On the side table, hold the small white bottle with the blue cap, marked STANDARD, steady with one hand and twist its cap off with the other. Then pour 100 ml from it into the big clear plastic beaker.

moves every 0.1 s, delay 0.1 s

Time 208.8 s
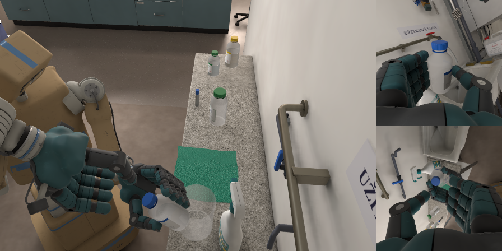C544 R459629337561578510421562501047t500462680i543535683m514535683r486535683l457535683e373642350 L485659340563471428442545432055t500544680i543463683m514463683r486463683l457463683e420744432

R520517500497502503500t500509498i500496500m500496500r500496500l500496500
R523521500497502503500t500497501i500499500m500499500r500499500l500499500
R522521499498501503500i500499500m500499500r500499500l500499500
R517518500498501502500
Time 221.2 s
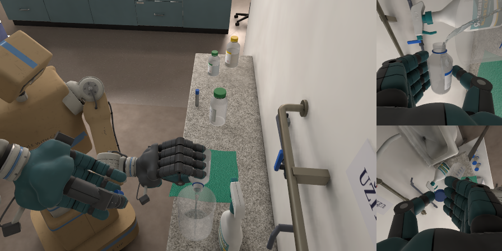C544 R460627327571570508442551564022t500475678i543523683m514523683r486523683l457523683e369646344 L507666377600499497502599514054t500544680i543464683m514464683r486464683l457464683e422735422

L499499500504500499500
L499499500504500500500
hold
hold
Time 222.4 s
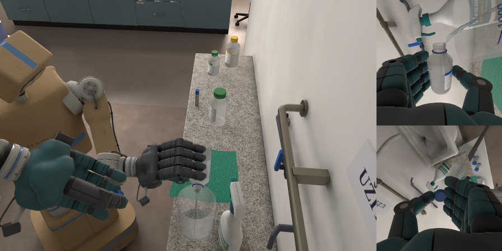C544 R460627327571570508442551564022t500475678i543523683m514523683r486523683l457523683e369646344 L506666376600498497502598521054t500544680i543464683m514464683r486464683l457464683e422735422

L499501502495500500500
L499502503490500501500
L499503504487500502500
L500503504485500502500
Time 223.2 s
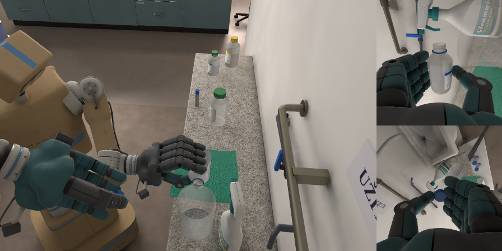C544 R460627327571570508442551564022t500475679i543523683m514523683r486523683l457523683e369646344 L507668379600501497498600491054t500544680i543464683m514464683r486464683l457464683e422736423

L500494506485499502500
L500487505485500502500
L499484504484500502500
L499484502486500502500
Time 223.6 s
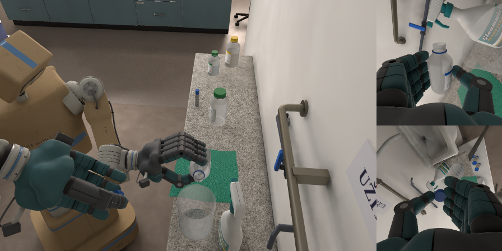C544 R460627327571570508442551564022t500475679i543523683m514523683r486523683l457523683e369646344 L507665381600504497496595469054t500544680i543464683m514464683r486464683l457464683e426734423

L499490501492500501500
L499496501497500500500
hold
hold
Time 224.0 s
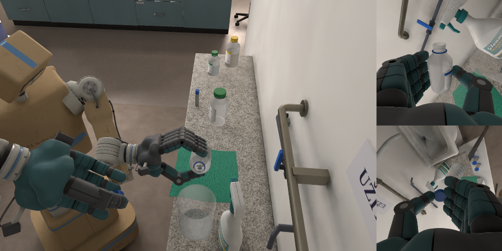C544 R460627327571570508442551564022t500475679i543523683m514523683r486523683l457523683e369646344 L507661382600505496494589456054t500544680i543464683m514464683r486464683l457464683e429731421

hold
hold
hold
L499508500507500499500
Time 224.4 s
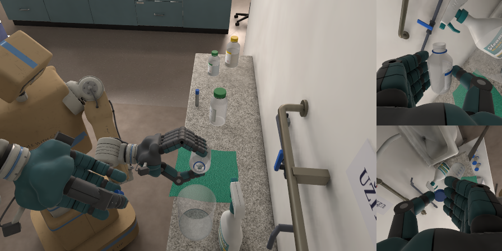C544 R460627327571570508442551564022t500475679i543523683m514523683r486523683l457523683e369646344 L507661382600505496494590456054t500544680i543464683m514464683r486464683l457464683e429731421

L499515499513500497500
L499518498516500497500
L498515497516500497500
L498508495516501498500
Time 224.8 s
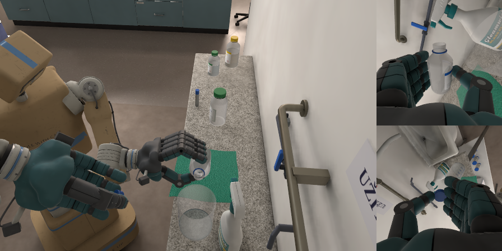C544 R460627327571570508442551564022t500475679i543523683m514523683r486523683l457523683e369646344 L507666381600503497496596471054t500544680i543464683m514464683r486464683l457464683e425735423

L498502494516501498500
L498497494514500498500
L498497494513500498500
L499497496511500498500
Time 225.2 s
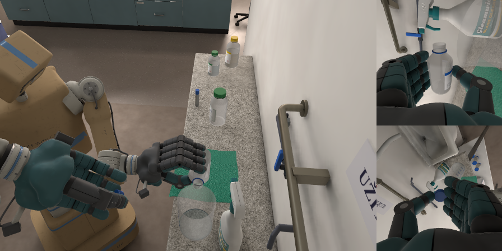C544 R460627327571570508442551564022t500475679i543523683m514523683r486523683l457523683e369646344 L507668379600500497499600494054t500544680i543464683m514464683r486464683l457464683e422736423

L499498498510500499500
L499498499508500499500
L499499500506500499500
L499499500506500499500
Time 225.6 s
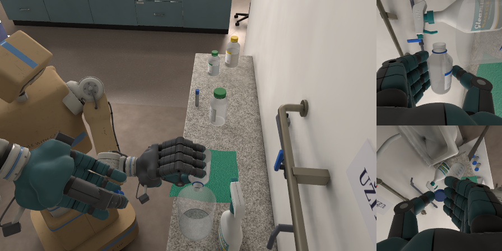C544 R460627327571570508442551564022t500475679i543523683m514523683r486523683l457523683e369646344 L506667377600499497501600509054t500544680i543464683m514464683r486464683l457464683e422735422

L499499500506500499500
L499498499506500499500
L499498499506500499500
hold
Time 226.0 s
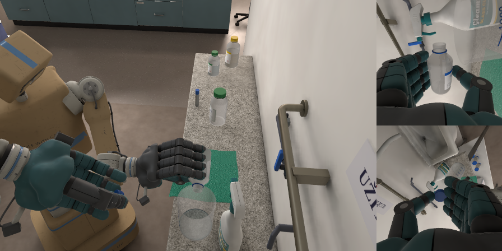C544 R460627327571570508442551564022t500475679i543523683m514523683r486523683l457523683e369646344 L506666376600498497503598519054t500544680i543464683m514464683r486464683l457464683e422735422

L499500501501501500500
hold
L499500501499500500500
L499501502495500501500
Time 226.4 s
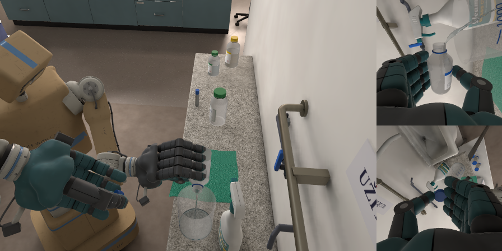C544 R460627327571570508442551564022t500475679i543523683m514523683r486523683l457523683e369646344 L506666376600498496503597522054t500544680i543464683m514464683r486464683l457464683e422735422

L499503503491500501500
L500503504487499501500
L500504504485499502500
L500504505484500502500
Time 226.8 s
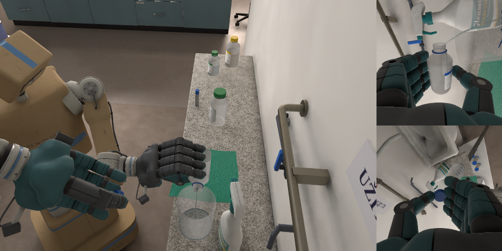C544 R460627327571570508442551564022t500475679i543523683m514523683r486523683l457523683e369646344 L506667377600499497502599510054t500544680i543464683m514464683r486464683l457464683e422735422

L500504507484500502500
L500503508485500502500
L500500508485500502500
L500494507484500502500
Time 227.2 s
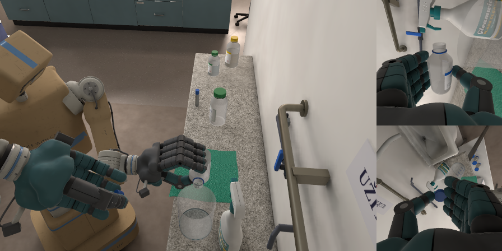C544 R460627327571570508442551564022t500475679i543523683m514523683r486523683l457523683e369646344 L507668379600501497499599486054t500544680i543464683m514464683r486464683l457464683e422736423

L500487505484500502500
L499483504485500502500
L499484503486500502500
L499490502491499501500
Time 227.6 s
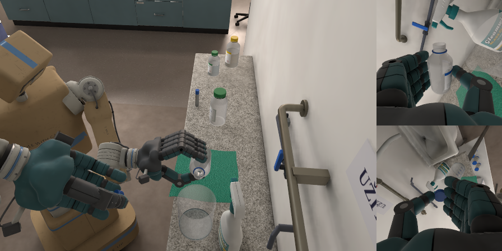C544 R460627327571570508442551564022t500475679i543523683m514523683r486523683l457523683e369646344 L507664382600503496496593463054t500544680i543464683m514464683r486464683l457464683e427733422

hold
L499500500500500500500
hold
L499500501
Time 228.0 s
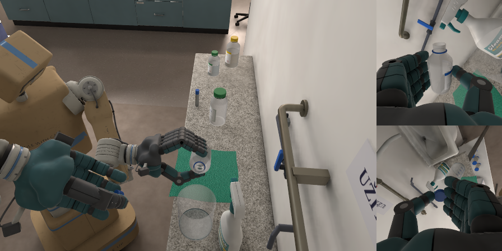C544 R460627327571570508442551564022t500475679i543523683m514523683r486523683l457523683e369646344 L507661382600504496495590456054t500544680i543464683m514464683r486464683l457464683e429731421

hold
R499501502
R500504504501501501500 L500502505498499500500
R501508506504502501500 L502504510496498499500
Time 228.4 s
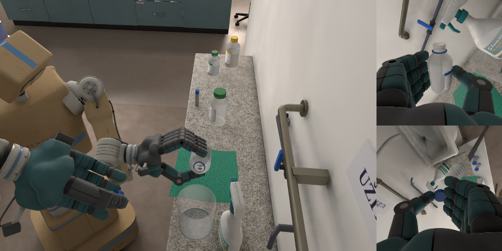C544 R460627327571570508442551564022t500475679i543523683m514523683r486523683l457523683e369646344 L507661382600504496495590456054t500544680i543464683m514464683r486464683l457464683e429731421

R504514511507503502500 L504508517493496499500
R506520516510504504500 L506511523490494498500
R508526522513506505500 L508514531487493498500
R508529523515507505500 L509516535485492497500
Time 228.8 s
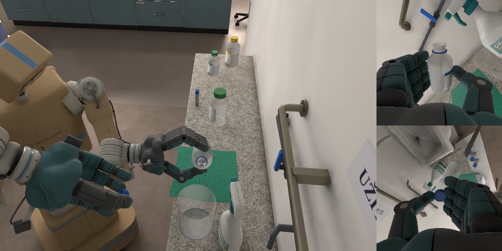C544 R462633332569572512444542571022t500475679i543523683m514523683r486523683l457523683e371650345 L509664389600502501499585447054t500544680i543464683m514464683r486464683l457464683e429735425

R508531524516507505500 L508517536484491497500
R508531524516506506500 L508518536484491497500
R509531524516506506500 L508517536484491497500
R509530524516507506500 L508517536485491498500
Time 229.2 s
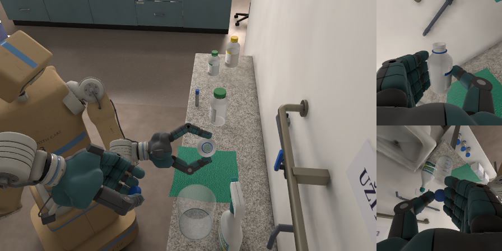C544 R466646342565573521450520584022t500475679i543523683m514523683r486523683l457523683e375661347 L513671404599500513509570429054t500544680i543464683m514464683r486464683l457464683e432742436

R508531523516507506500 L507517535485491497500
R508530523515506506500 L507517535485491497500
R508530522515506505500 L507517535485491497500
R508530523515507505500 L506517535485491497500
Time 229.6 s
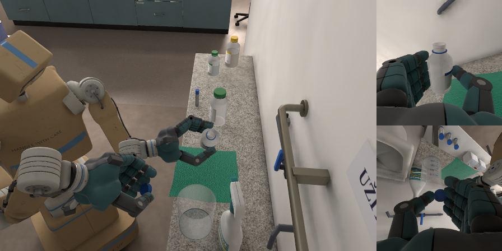C544 R470659352561573532459495591022t500475679i543523683m514523683r486523683l457523683e378672350 L517679419597500525521550416054t500544680i543464683m514464683r486464683l457464683e437746448

R508531523516507506500 L506517535485491497500
R508530522516507506500 L506517535484491498500
R509530520516507506500 L506517534484491498500
R510531520515507506500 L505517533485491497500
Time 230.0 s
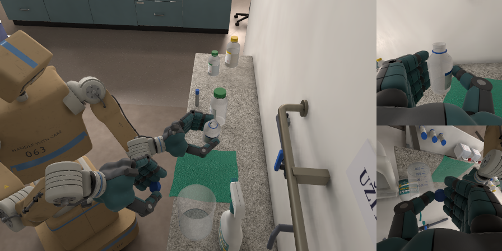C544 R474672362559569542471470591022t500475679i543523683m514523683r486523683l457523683e380683354 L520686435593503536534528410054t500544680i543464683m514464683r486464683l457464683e444748461

R511530519515507505500 L504517531487492497500
R511529518515508505500 L503517527488493498500
R512529516515509505500 L502516520491494499500
R513529514515509505500 L501515513494496499500
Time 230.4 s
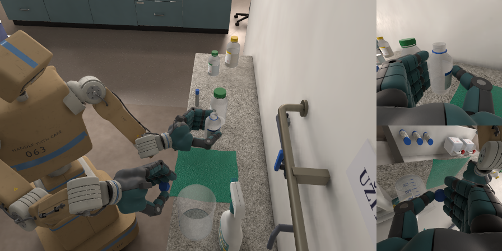C544 R480685370559564550484448584022t500475679i543523683m514523683r486523683l457523683e381694360 L523694448589507545545508411054t500544680i543464683m514464683r486464683l457464683e450747475

R513528512514508505500 L499514507
R512526511512508504500 L499511502
R511523509509507503500 L499508500
R510520507507505502500 L499505500
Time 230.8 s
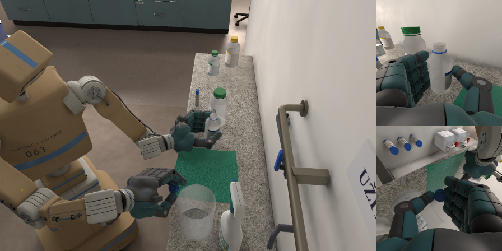C544 R486697376561557555499431572022t500475679i543523683m514523683r486523683l457523683e381703365 L523700452587509548548503412054t500544680i543464683m514464683r486464683l457464683e448748480

R508516506504503501500 L498502500
R506515504
R504512502
R503510502500500500500
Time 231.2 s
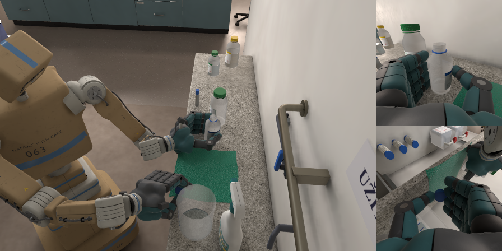C544 R490704379562555556504426567022t500475679i543523683m514523683r486523683l457523683e381706369 L523701452587509548548503412054t500544680i543464683m514464683r486464683l457464683e447749480

R502506502t500518494m500488495
R501504502 L499500500
hold
hold
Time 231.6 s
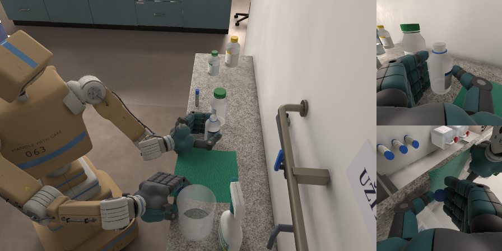C544 R492707380562555556504426567022t500475679i543523682m514523682r486523682l457523682e382706370 L523701452587509548548503412054t500544680i543464683m514464683r486464683l457464683e447749480

hold
hold
hold
hold
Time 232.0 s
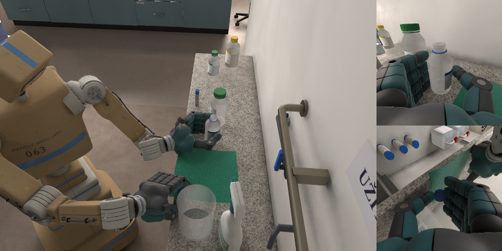C544 R492708380562555556504426567022t500475679i543523682m514523682r486523682l457523682e381706370 L523701452587509548548503412054t500544680i543464683m514464683r486464683l457464683e447749480

hold
R498500499
hold
hold
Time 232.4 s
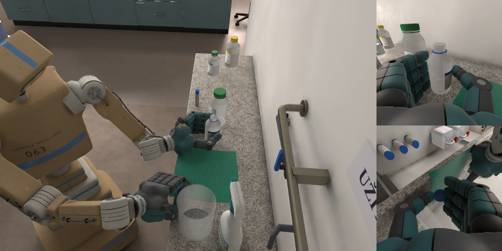C544 R492708379562555556504426567022t500475679i543523682m514523682r486523682l457523682e381706370 L523701452587509548548503412054t500544680i543464683m514464683r486464683l457464683e447749480

hold
R499501501 Lt500486497i500506499m500506499r500506499l500506499
R499503501t500514496i500494498m500491497r500492497l500494498 Lt500501500i500501500m500501500r500501500l500501500
Rt500505499i500498500m500497499r500497499l500498500 Li500499500m500499500r500499500l500499500
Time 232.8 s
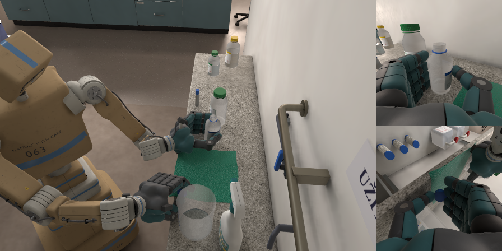C544 R492708379562555556504426567022t500475679i543523682m514523682r486523682l457523682e381706370 L523701452587509548548503412055t500545680i543464683m514464683r486464683l457464683e447749480

Rt500499500i500501500m500501500r500501500l500501500 Lt500501500i500498500m500498500r500498500l500498500
Ri500502500m500502500r500502500l500502500 Lt500501500i500497500m500497500r500497500l500497500
Rt500499500i500502500m500502500r500502500l500502500 Lt500502500i500497500m500497500r500497500l500497500
Rt500498500i500502500m500502500r500502500l500502500 Lt500509500i500489500m500489500r500489500l500489500
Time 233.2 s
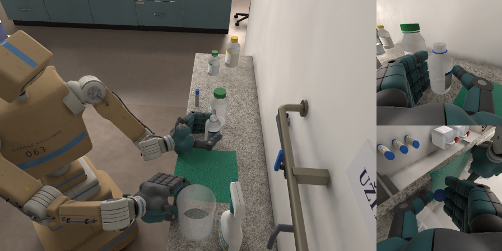C544 R492708379562555556504426567026t500472680i543524683m514524683r486524683l457524683e381707370 L523701452587509548548503412059t500547680i543462683m514462683r486462683l457462683e447749480

Rt500494500i500505500m500506500r500506500l500505500 Lt500511500i500487500m500487500r500487500l500487500
Rt500491500i500507500m500508500r500508500l500507500 Lt500508500
Ri500506501m500507501l500506501 Lt500503500
Rt500494501m500504501r500504501
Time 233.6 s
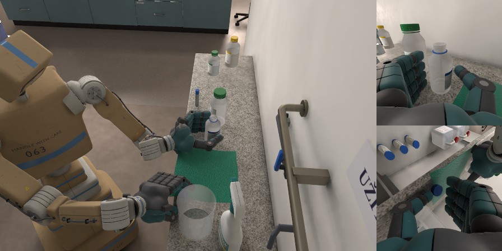C544 R492708379562555556504426567035t500469680i543529683m514529683r486529683l457529683e381707370 L523701452587509548548503412079t500555680i543450683m514450683r486450683l457450683e447749480

Rt500494501
R498501499t500494501i500501500l500501500
Rt500493501 L498500500
R498500499 L496500499
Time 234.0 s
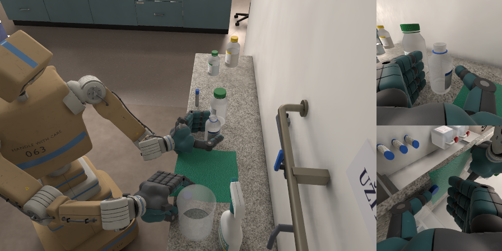C544 R492708380562555556504426567041t500467679i543533684m514533684r486533684l457533684e381707370 L523701452587509548548503412081t500555680i543449683m514449683r486449683l457449683e447749480

R498499499t500492502i500501500m500501500r500501500l500501500 L492499497
R498498499t500492502 L487498493
R496496499 L481496490
R493492498t500494501 L476495488
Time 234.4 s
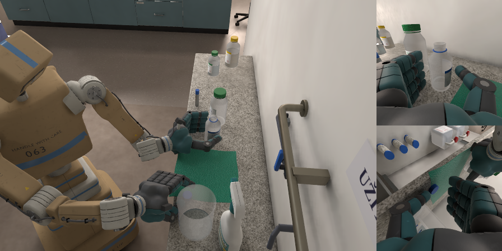C544 R492707379562555556504426567045t500463680i543534684m514534684r486534684l457534684e381706369 L520701450587509548548503412081t500555680i543449683m514449683r486449683l457449683e444751476

R490487497t500494500i500502500m500502500r500502500l500502500 L473493486
R487481496t500500499 L471488485
R484477495t500502499i500502500m500502500r500502500l500502500 L470484485
R480474494t500503499 L472481485
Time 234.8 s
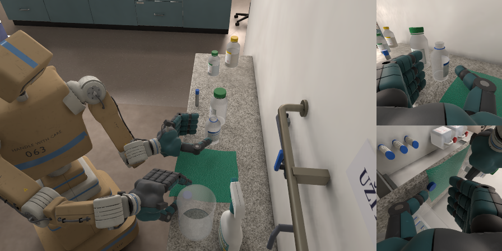C544 R488702378562555556505426567052t500457681i543535684m514535684r486535684l457535684e381706368 L509698444587509548547503412081t500555680i543449683m514449683r486449683l457449683e430755461

R477473494 L475481487
R478476494 L481485491
R481480495 L488491494
R487485497t500501500 L494496497
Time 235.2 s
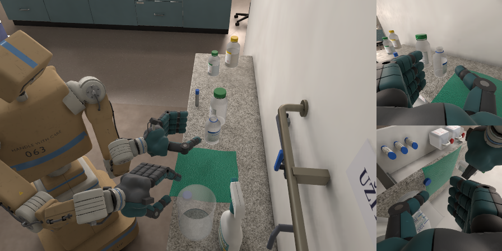C544 R480690375563555555505426568051t500459680i543536684m514536684r486536684l457536684e379705363 L499690439587510548548503412081t500555680i543449683m514449683r486449683l457449683e417753445

R491490498
hold
hold
hold
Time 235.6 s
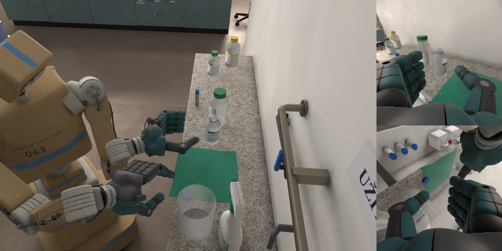C544 R476686374562555556505426568050t500460680i543536684m514536684r486536684l457536684e377703360 L498689438587509548548503412081t500555680i543449683m514449683r486449683l457449683e415752443

R498500500
hold
hold
hold
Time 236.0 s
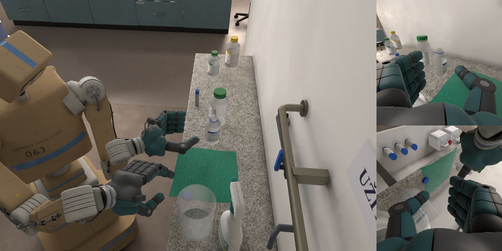C544 R476686374562555556504426567050t500460680i543536684m514536684r486536684l457536684e377703360 L498689438587509548548503412081t500555680i543449683m514449683r486449683l457449683e415752443

hold
hold
hold
hold
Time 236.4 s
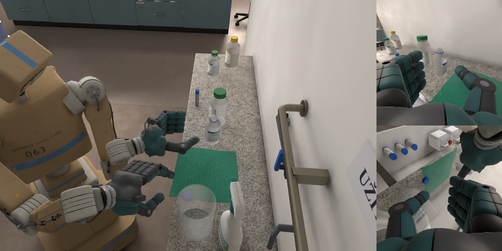C544 R476686374562555556504426567050t500460680i543536684m514536684r486536684l457536684e377703360 L498689438587509548548503412081t500555680i543449683m514449683r486449683l457449683e415752443

hold
hold
hold
hold
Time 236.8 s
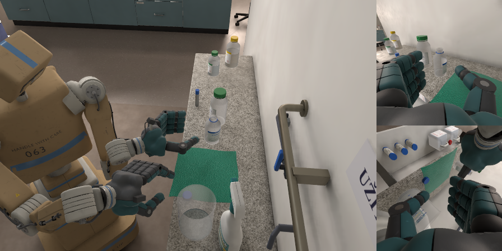C544 R476686374562555556504426567050t500460680i543536684m514536684r486536684l457536684e377703360 L498689438587509548548503412081t500555680i543449683m514449683r486449683l457449683e415752443

hold
hold
hold
hold
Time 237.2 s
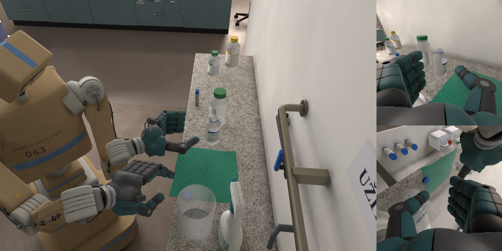C544 R476686374562555556504426567050t500460680i543536684m514536684r486536684l457536684e377703360 L498689438587509548548503412081t500555680i543449683m514449683r486449683l457449683e415752443

done
